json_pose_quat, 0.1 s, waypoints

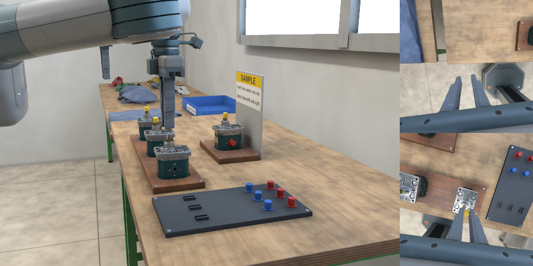R 485 -196 158, -1 -1 -100, 10 -99 1, 14. L 369 503 213, 0 0 -100, 11 -99 0, 25. Base. Camera 310 -1114 368, 26 93 -25, 96 -27 -1
{"right": {"position": [0.485, -0.196, 0.158], "rotation": [0.003, 0.999, 0.052, -0.003], "gripper": 0.014}, "left": {"position": [0.369, 0.503, 0.213], "rotation": [0.002, -0.998, -0.057, -0.001], "gripper": 0.025}, "base": [0.000, 0.000, 0.000]}

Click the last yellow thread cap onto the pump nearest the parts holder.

{"right": {"position": [0.486, -0.186, 0.149], "rotation": [-0.001, 0.998, 0.055, -0.004], "gripper": 0.000}, "left": {"position": [0.369, 0.502, 0.214]}}
